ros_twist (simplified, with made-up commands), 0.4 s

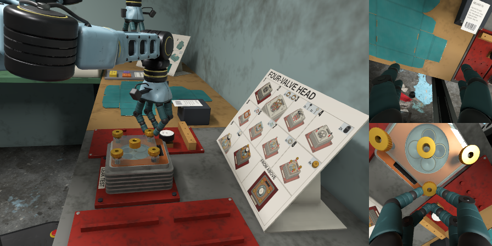R 420 -320 917, 0 0 -100, -52 86 0, 19, tips 18 -19 129, 19 16 130, -19 5 130, -19 -4 130. L 518 135 1089, 0 0 -100, 0 -100 0, 112, tips 19 66 131, 19 -66 131, -19 -66 131, -19 66 131. Base. Camera 155 -935 1213, 47 80 -38, 87 -48 7

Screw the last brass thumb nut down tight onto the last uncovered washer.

right_twist: {linear: {x: 0.003, y: -0.011, z: 0.000}, angular: {x: -0.01, y: -0.01, z: -0.68}}
right_gripper: {position: 0.004}
right_thumb: {thumb_x: 0.000, thumb_y: 0.000, thumb_z: 0.000}
right_index: {index_x: 0.000, index_y: 0.000, index_z: 0.000}
right_middle: {middle_x: 0.000, middle_y: 0.000, middle_z: 0.000}
right_ring: {ring_x: 0.000, ring_y: 0.000, ring_z: 0.000}
left_twist: {linear: {x: 0.000, y: -0.001, z: 0.000}, angular: {x: 0.00, y: 0.00, z: 0.00}}
left_gripper: {position: 0.112}
left_thumb: {thumb_x: 0.000, thumb_y: 0.000, thumb_z: 0.000}
left_index: {index_x: 0.000, index_y: 0.000, index_z: 0.000}
left_middle: {middle_x: 0.000, middle_y: 0.000, middle_z: 0.000}
left_ring: {ring_x: 0.000, ring_y: 0.000, ring_z: 0.000}
cmd_vel: {linear: {x: 0.000, y: 0.000}, angular: {z: 0.000}}
